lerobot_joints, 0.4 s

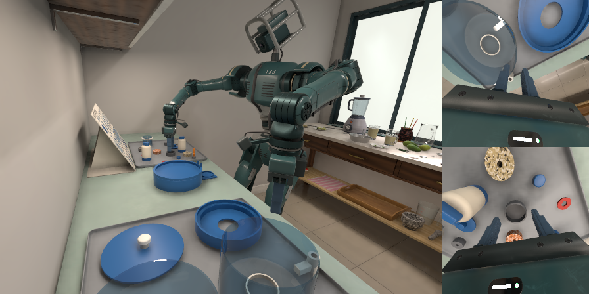R joints 72 61 -97 98 -102 69 -105, 435 -328 52, 0 0 -100, 58 82 0, 66. L joints 97 48 -121 47 -68 74 -61, 558 493 160, 0 0 -100, -82 -57 0, 25. Torso joints 431. Base. Camera 920 743 407, -59 -75 -28, -79 60 6
{"right_j1.pos": 72.4, "right_j2.pos": 61.2, "right_j3.pos": -97.4, "right_j4.pos": 98.1, "right_j5.pos": -102.3, "right_j6.pos": 68.8, "right_j7.pos": -104.9, "right_grip.pos": 60, "left_j1.pos": 96.8, "left_j2.pos": 47.9, "left_j3.pos": -121.4, "left_j4.pos": 47.0, "left_j5.pos": -68.1, "left_j6.pos": 74.5, "left_j7.pos": -60.7, "left_grip.pos": 23, "t1.pos": 430.6, "forward.pos": 0.0, "left.pos": 0.0, "turn_left.pos": 0.0}

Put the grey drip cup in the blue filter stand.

{"right_j1.pos": 70.1, "right_j2.pos": 59.2, "right_j3.pos": -98.1, "right_j4.pos": 95.1, "right_j5.pos": -103.2, "right_j6.pos": 66.6, "right_j7.pos": -105.3, "right_grip.pos": 60, "left_j1.pos": 96.9, "left_j2.pos": 48.0, "left_j3.pos": -121.4, "left_j4.pos": 47.1, "left_j5.pos": -68.1, "left_j6.pos": 74.5, "left_j7.pos": -60.6, "left_grip.pos": 23, "t1.pos": 430.6, "forward.pos": 0.0, "left.pos": 0.0, "turn_left.pos": 0.0}
